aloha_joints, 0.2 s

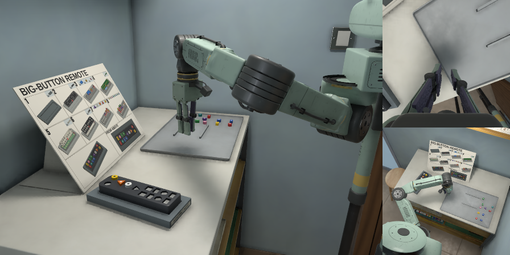R joints -55 110 77 110 -114 -95 -29, 662 -27 95, 0 1 -100, -48 -88 0, 21. Torso joints 598. Camera 444 846 419, 22 -92 -34, -97 -23 0
[-0.968, 1.928, 1.347, 1.919, -1.982, -1.656, -0.509, 0.18, 0.598]

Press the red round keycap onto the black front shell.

[-0.865, 1.943, 1.341, 1.954, -2.002, -1.640, -0.692, 0.18, 0.597]
